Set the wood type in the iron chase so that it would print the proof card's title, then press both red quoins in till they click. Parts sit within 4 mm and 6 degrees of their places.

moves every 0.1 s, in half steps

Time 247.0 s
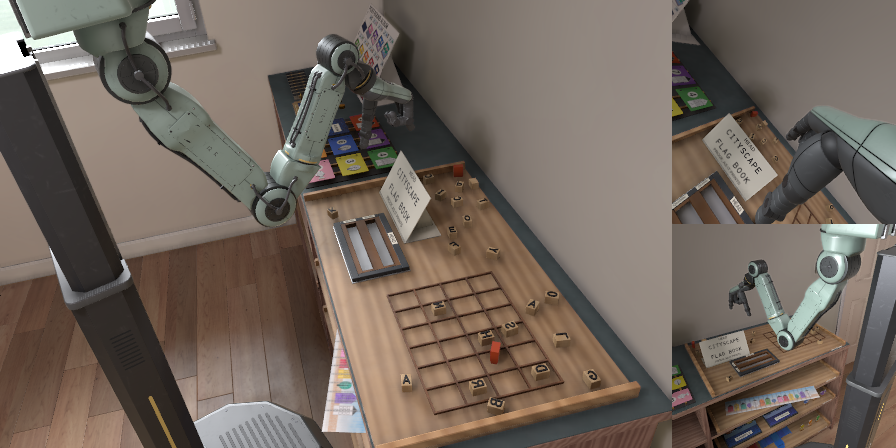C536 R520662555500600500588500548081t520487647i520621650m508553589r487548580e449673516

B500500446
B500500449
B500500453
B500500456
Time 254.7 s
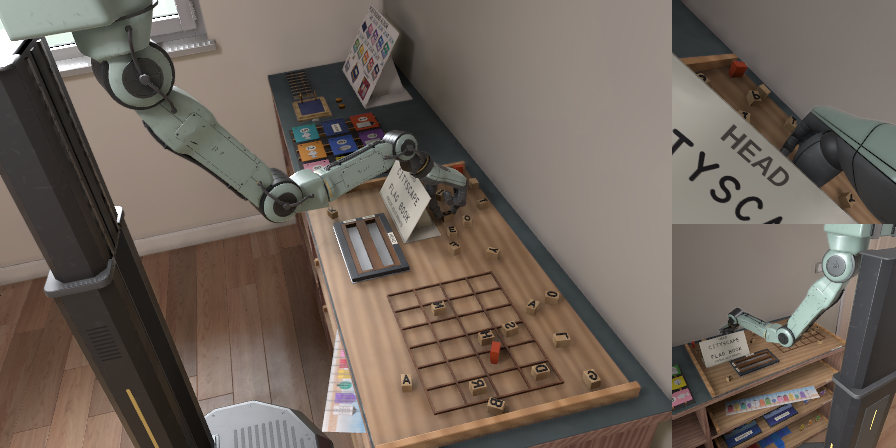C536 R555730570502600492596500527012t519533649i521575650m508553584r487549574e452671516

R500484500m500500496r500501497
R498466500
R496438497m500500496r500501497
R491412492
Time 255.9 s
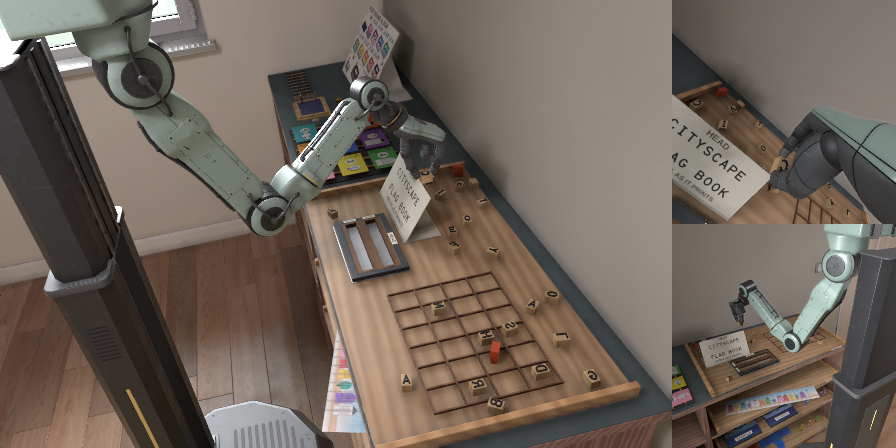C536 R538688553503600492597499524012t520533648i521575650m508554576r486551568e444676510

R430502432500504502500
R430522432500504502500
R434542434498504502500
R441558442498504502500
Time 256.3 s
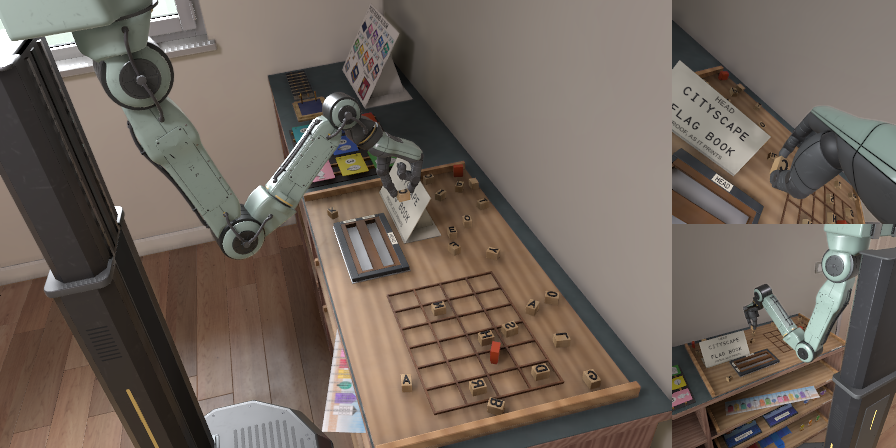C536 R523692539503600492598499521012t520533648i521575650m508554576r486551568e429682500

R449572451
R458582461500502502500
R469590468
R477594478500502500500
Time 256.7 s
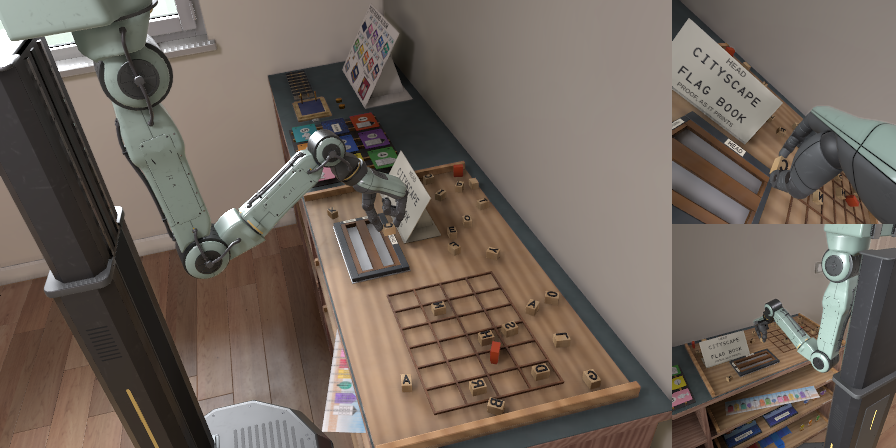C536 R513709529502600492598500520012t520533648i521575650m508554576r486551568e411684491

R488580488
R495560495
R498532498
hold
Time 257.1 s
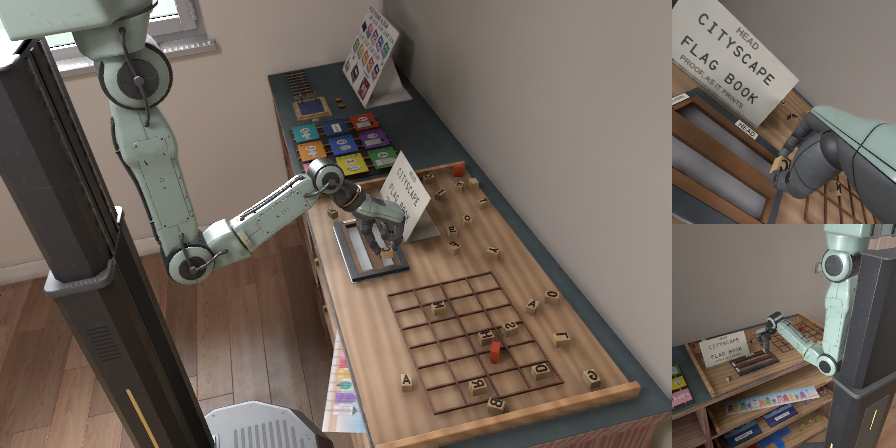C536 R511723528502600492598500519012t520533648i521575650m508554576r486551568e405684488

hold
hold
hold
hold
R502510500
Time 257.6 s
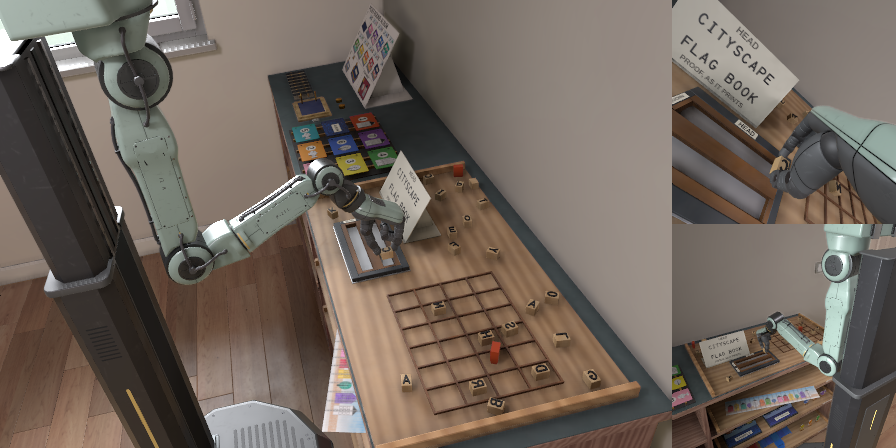C536 R511723528502600492598500519012t520533648i521575650m508554576r486551568e405684488

R502520500
R500522498
R500518498
R500514498
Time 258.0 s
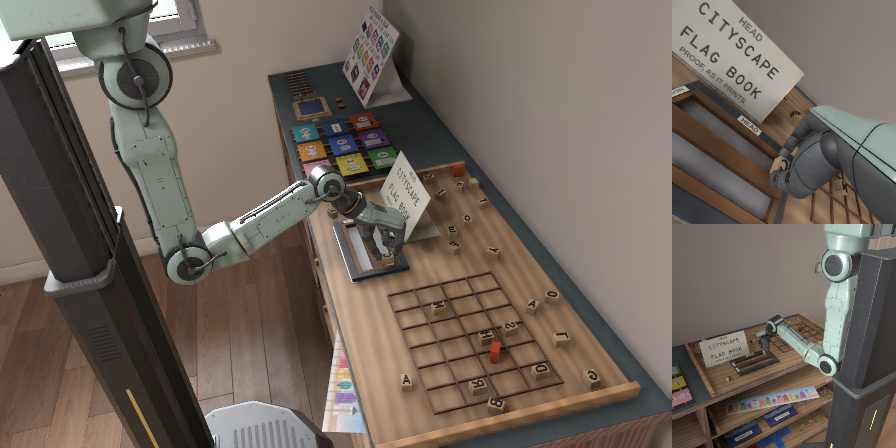C536 R511728527502600492598500519012t520533648i521575650m508554576r486551568e404684488

R501510496
R503504496
R503500496
hold
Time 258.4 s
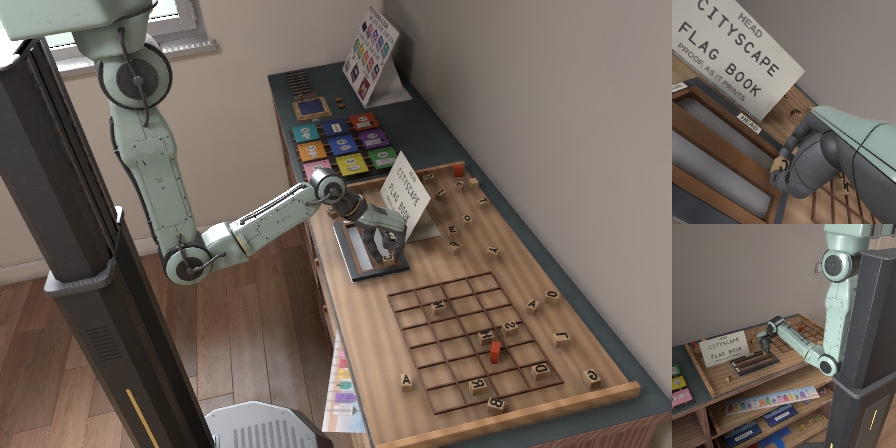C536 R512728527502600492598500519012t520533648i521575650m508554576r486551568e404684488

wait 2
R500502500t500506499i501494499
R500504500t500499500i500499500
Ri500501500
hold
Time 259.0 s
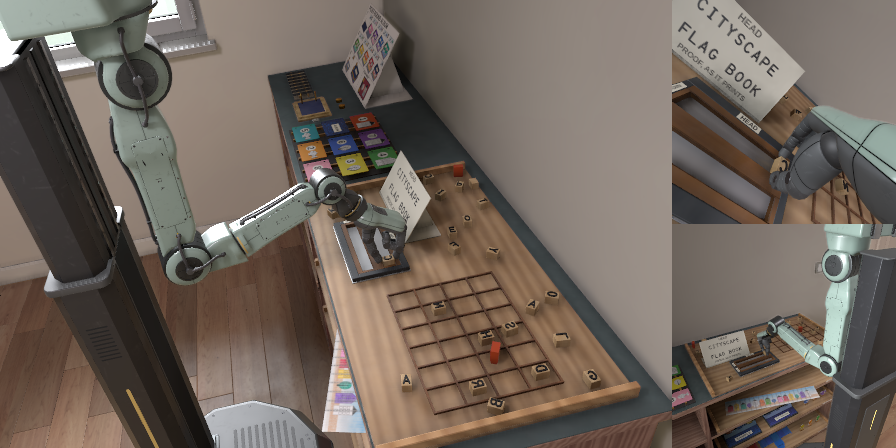C536 R512729527502600492598499519014t520531649i521575650m508554576r486551568e404684488

Rt501500500i500502500
Rt500499500
R498502500t500495500i499507500m500500501r500500501
R498500500t500491500i498513500m500500502r500498505
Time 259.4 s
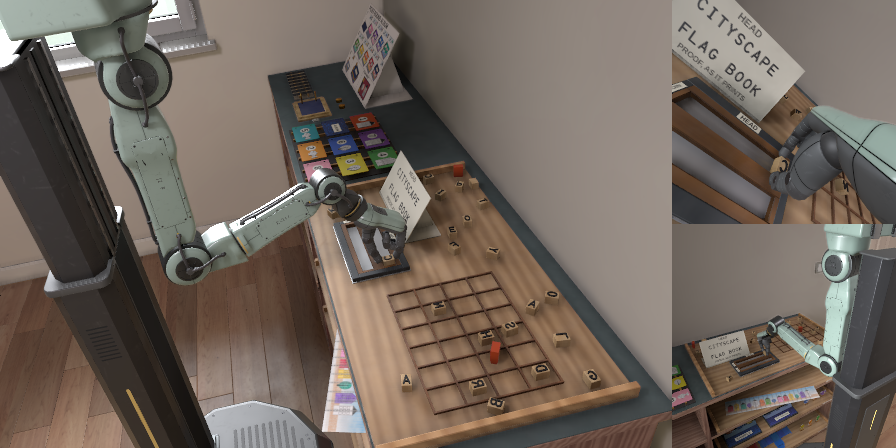C536 R512729527502600492598500519016t520530649i521577650m508554576r486551568e404684487

R500492500t500486500i498518500m500499509r500499506
R502480500t500491500i499515499m500499510r501499506
R502462500t500498500i500504500m500499509r501499506
R502446502i501498500m500500506r500499506
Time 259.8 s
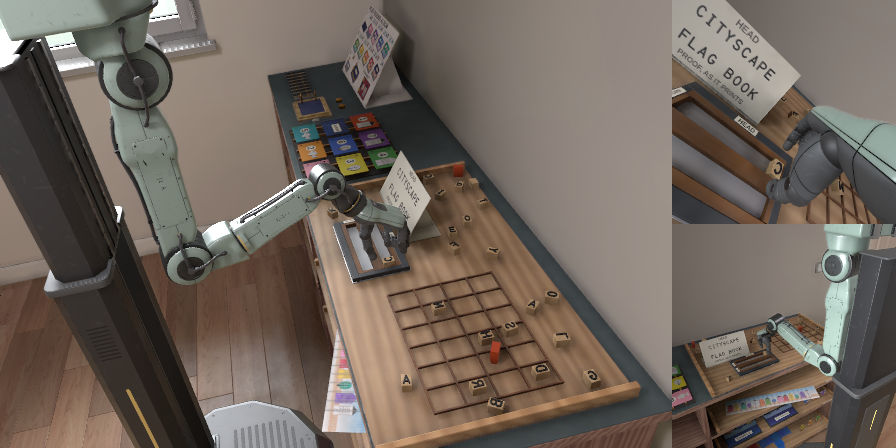C536 R512724527502600492598500519036t520519649i519595649m508552586r487550575e405684488

R505424509500498500500t500503500i500496501r500499504
R509408518500496502500r500499502
R518402527500494502500i500499500
R524406536502490502500r500500501
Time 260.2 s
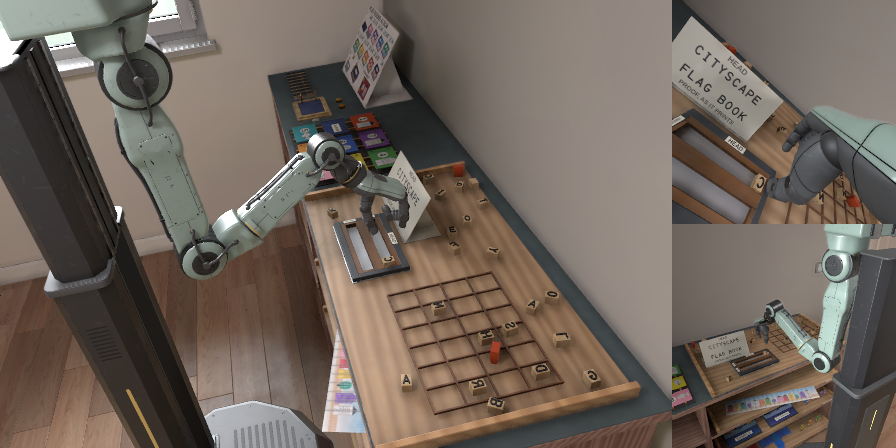C536 R514705530502600492598500522031t520521649i519591650m508552589r487548579e414684492

R532416550502486502500
R539426561502486500500
R545438570502484500500
R548452577504480503500
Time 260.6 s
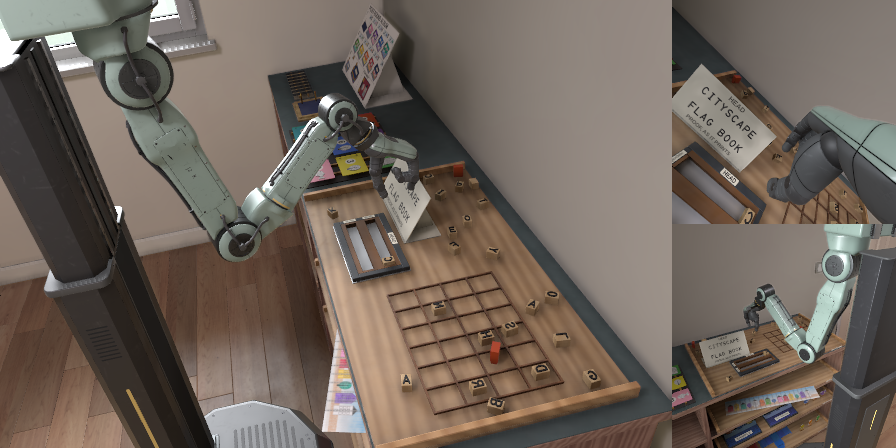C536 R522688543502600493595500533031t519521649i520591650m508552589r487549580e432681501

R551466581504478503500
R555482584504478501500
R557498586504478501500
R555510586504478501500
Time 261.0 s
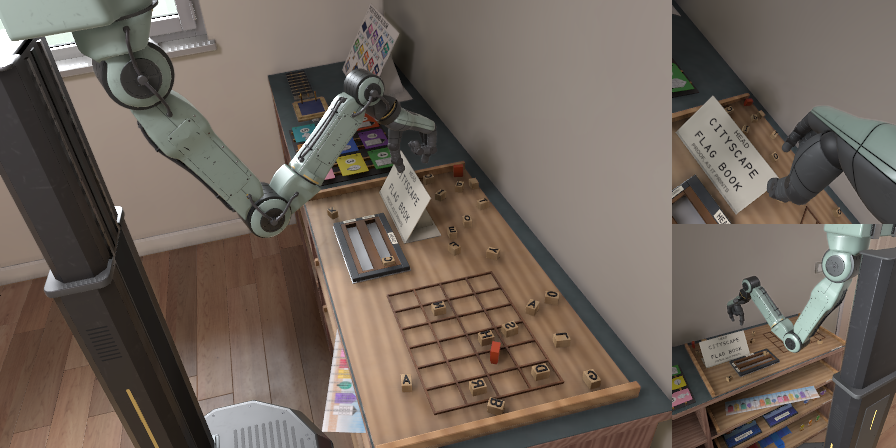C536 R534684562501600495588501548031t519521649i520591650m508552589r487549580e447674511

R553524584504480501500
R551538581506480499500
R548550577506480499500
R545562568504482501500
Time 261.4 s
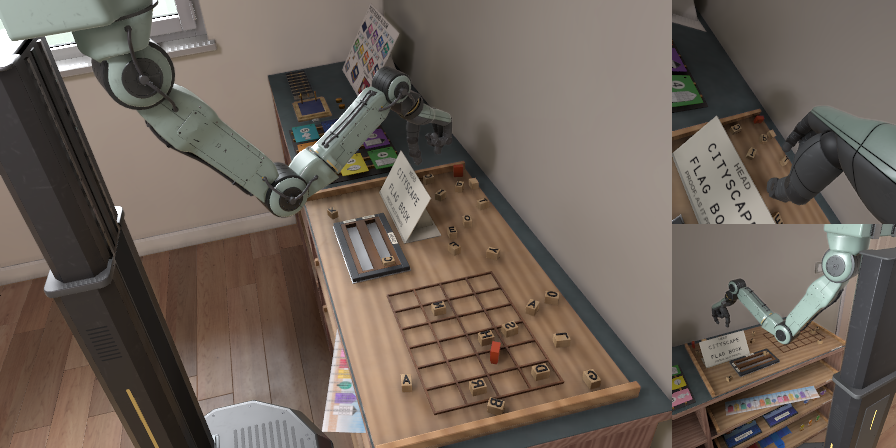C536 R545691580500600498579501561031t519521649i520591650m508552589r487549580e457667519

R541574559504486499500
R534584552504488499500
R524594540504490499500
R517596529502492498500
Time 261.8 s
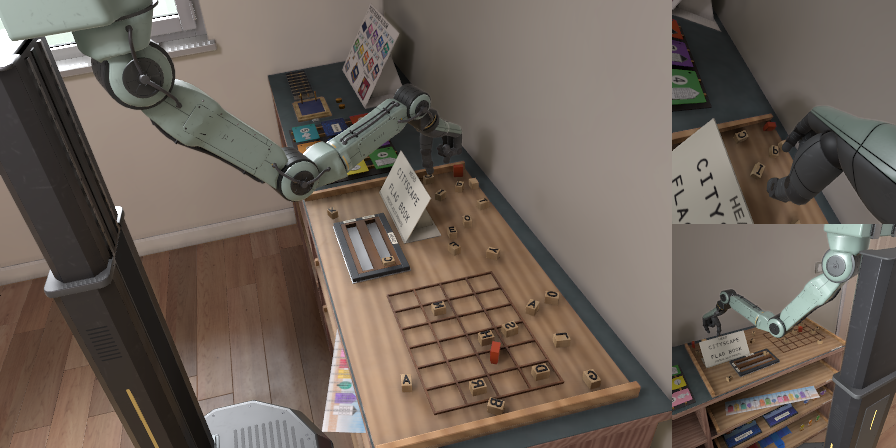C536 R553709592499600499572501569031t519521649i520591650m508552589r487549580e463662523

R510584516502496498500
R505564505
R500538500
hold
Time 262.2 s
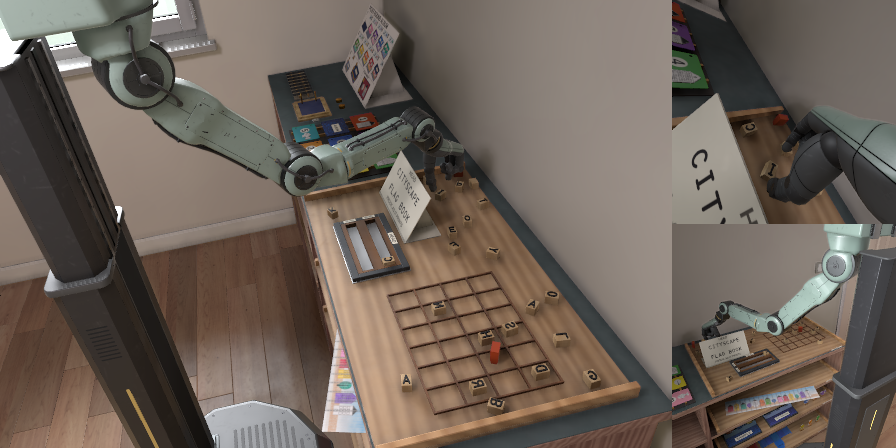C536 R555723595499600499571501571031t519521649i520591650m508552589r487549580e464660525

hold
R500502498
R500504498t500501500i500498500
R500514498500498500500t500505500i500495500
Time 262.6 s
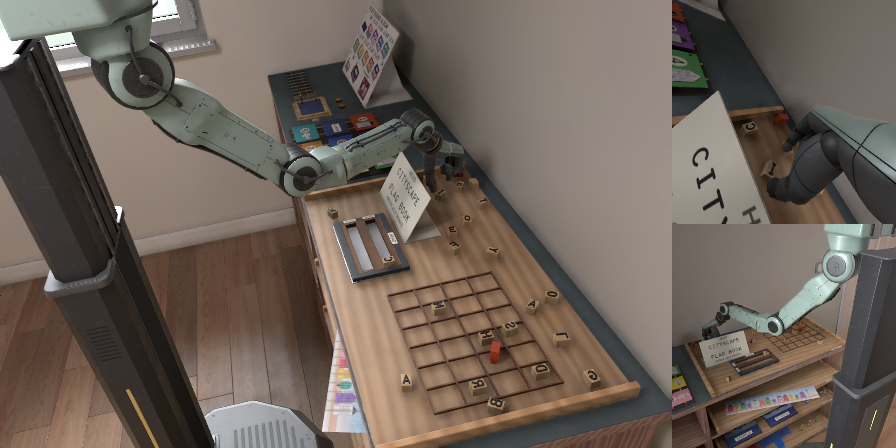C536 R555723595500600500571500571031t519522649i520591650m508552589r487549580e464661524

R500526500500496500500
R500528500i500495500
R500526500t500504500i500495500
R500520500t500504500i500495500
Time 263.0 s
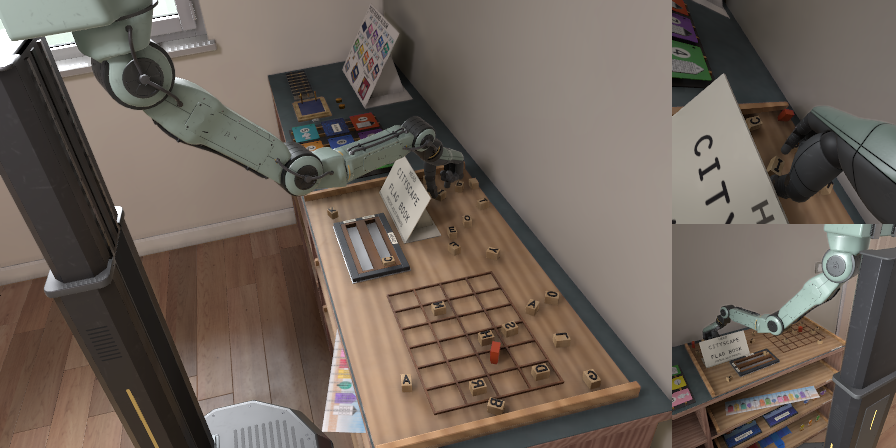C536 R555729595500600500570500572023t520526649i520585650m508552589r487549580e465660525

R500512500t500504500i501495500
Rt500504500i501495500
Rt500504500i501495500
Rt500504500i500495500
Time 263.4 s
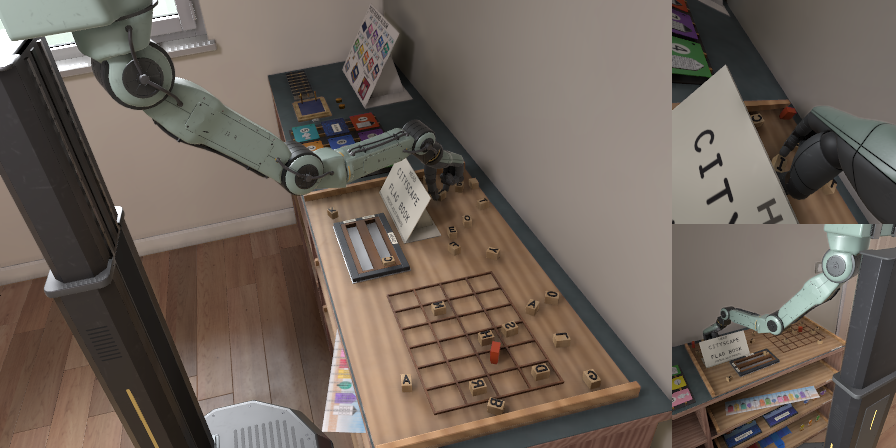C536 R555730595500600500570500572015t520531649i521579650m508552589r487549580e465660525

Rt500504500i500495500
Rt499500500i500499500
Rt500504499i501496499m500500499r500500499
Rt500509498i501492498m500500496r500500496
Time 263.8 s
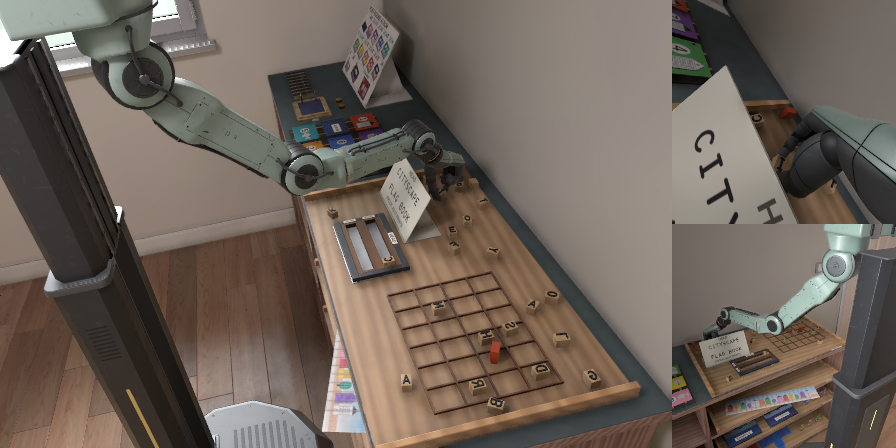C536 R555730595500600500570500572013t519532649i521577650m508552589r487549580e465660525

Rt501512497i501489497
Rm500500496r500500496
Rt502512497i502488497m500500496r500500497
R500498500m500500496r500500497
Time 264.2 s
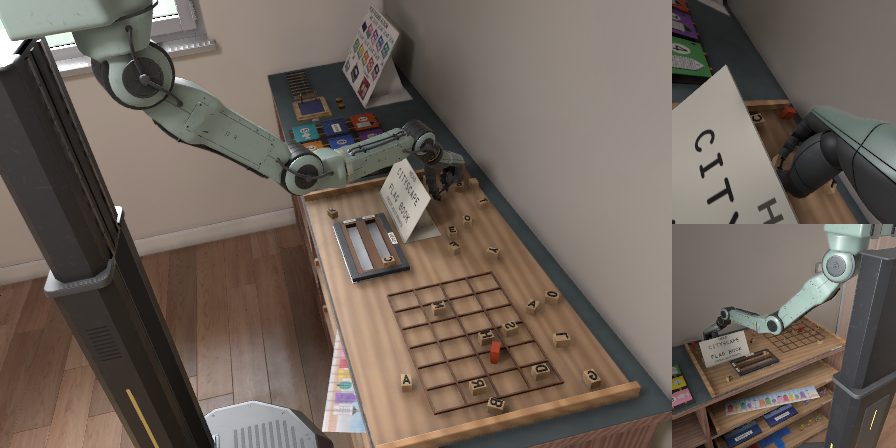C536 R555730595500600500570500572011t519534648i521576650m508553584r487549575e465660525

R500484500m500500496r500500497
R498466498m500500496r500501497
R495436493500502500500
R492412487500504500500m500500497r500501497
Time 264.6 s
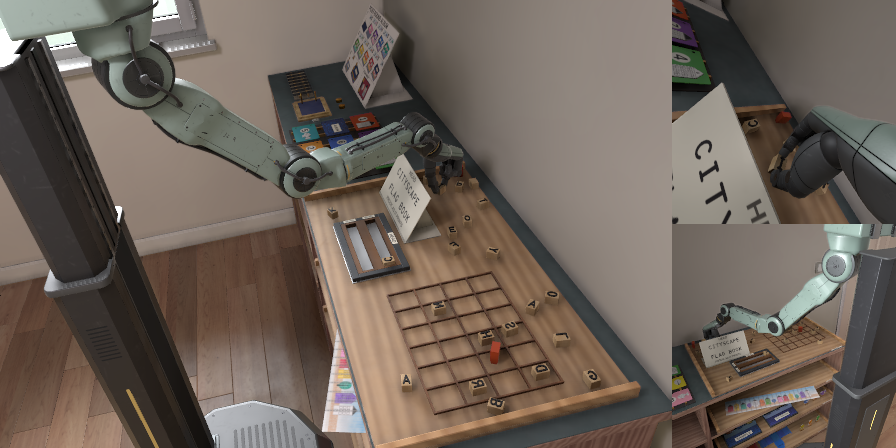C536 R554723594500600500570500571011t520534648i521576650m508553579r487549571e463661524

R485402479500506500500m500501497r500501497
R479404470500508502500
R472412459500510502500
R466418450500514502500r500501499
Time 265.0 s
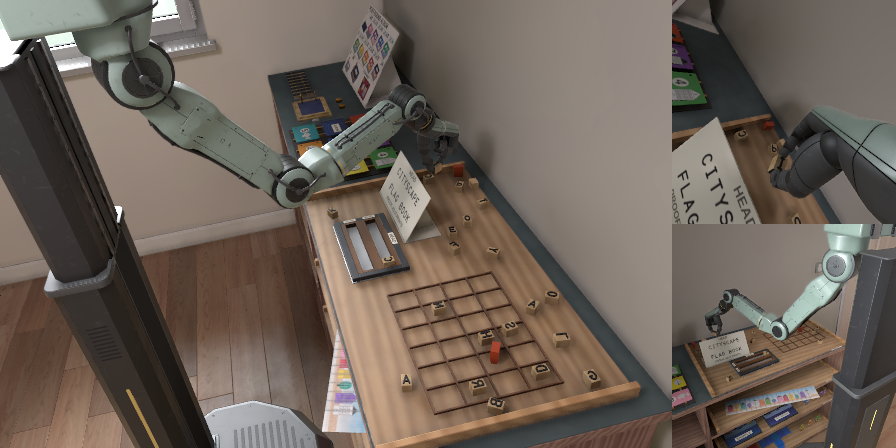C536 R550701588501600501574499567012t520534648i521576650m508554576r487550568e459666520

R458432438498516502500
R453444429498518502500
R448460422500522502500
R444474420500524502500
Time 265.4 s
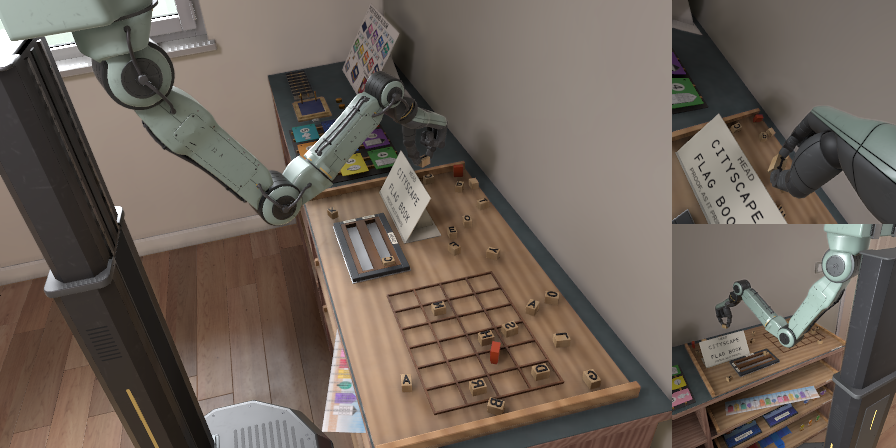C536 R540689573501600501583498556012t520534648i521576650m508554576r486551568e451672514

R443490418497522504500
R443502416497522504500
R443518416498524502500
R445530418498524502500
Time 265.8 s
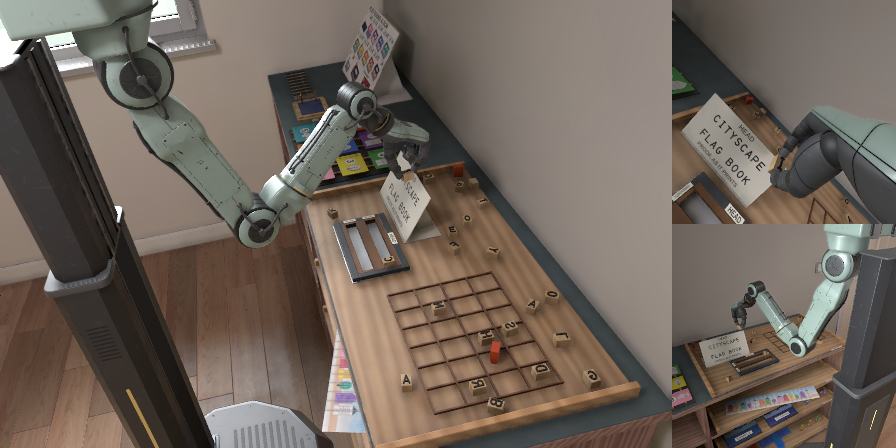C536 R527688555501600501592499540012t520534648i521576650m508554576r486551568e437679504

R446544422498522502500
R451556427498520502500
R456568436498518502500
R462576445500514502500
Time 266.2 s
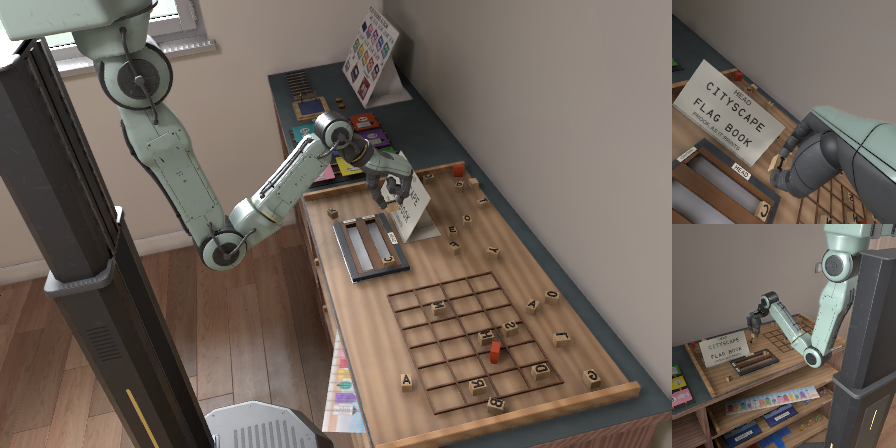C536 R516700539500600500597500525012t520534648i521576650m508554576r486551568e419684494

R471588457500512500500
R479592468498510500500
R487578482
R493560493
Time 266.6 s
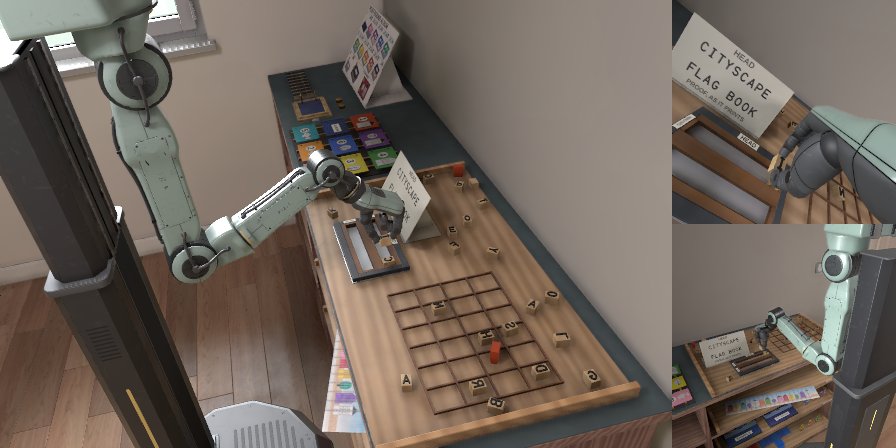C536 R511719531500600500598500519012t520534648i521576650m508554576r486551568e406684488

R498532498
R500510500
hold
hold
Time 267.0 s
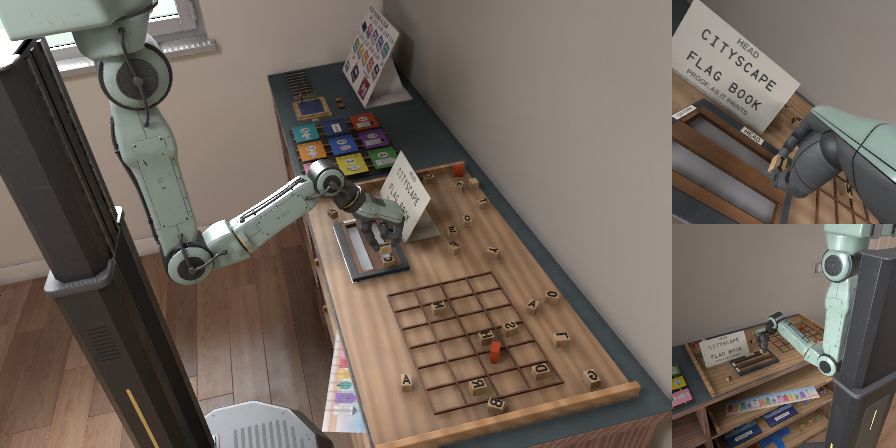C536 R511723531500600500598500519012t520534648i521576650m508554576r486551568e405684488

R500510500500502500500
R502520500500504500500
R502522500
R500518498
